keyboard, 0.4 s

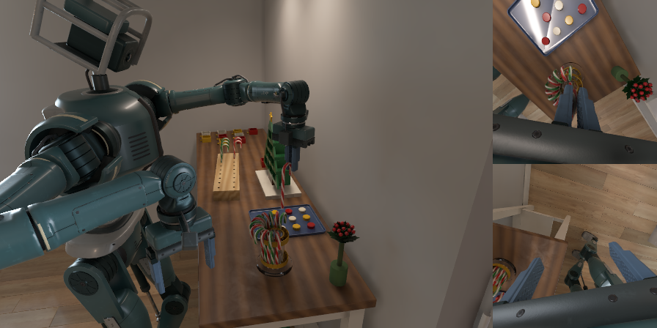R -129 439 482, 0 100 0, -80 0 -60, 96. L 121 375 835, 0 100 0, 75 0 -67, 8. Base. Camera 679, -1 40 92, 100 3 0

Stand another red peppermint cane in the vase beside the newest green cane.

L> d3 f8 s14 e6 x1
